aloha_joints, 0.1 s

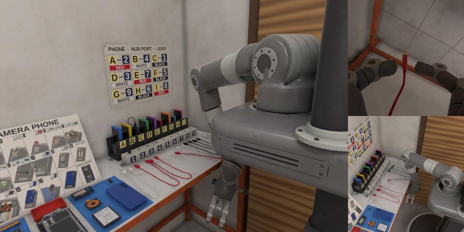R joints 24 94 -14 102 -9 -45 -102, 393 -269 540, 32 -15 -94, -33 91 -26, 27, tips 0 -26 158, 30 125 157, 0 24 160, -30 124 158. Torso joints 855. Base. Camera -108 535 1267, 68 -68 -27, -72 -70 -4
[0.426, 1.638, -0.248, 1.776, -0.155, -0.785, -1.784, 0.18, 0.000, -0.026, 0.158, 0.030, 0.125, 0.157, 0.000, 0.024, 0.160, -0.030, 0.124, 0.158, 0.855, 0.000, 0.000, 0.000]

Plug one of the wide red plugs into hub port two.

[0.424, 1.638, -0.247, 1.772, -0.152, -0.779, -1.783, 0.18, 0.000, -0.027, 0.158, 0.030, 0.125, 0.157, 0.000, 0.024, 0.160, -0.030, 0.125, 0.157, 0.855, 0.000, 0.000, 0.000]
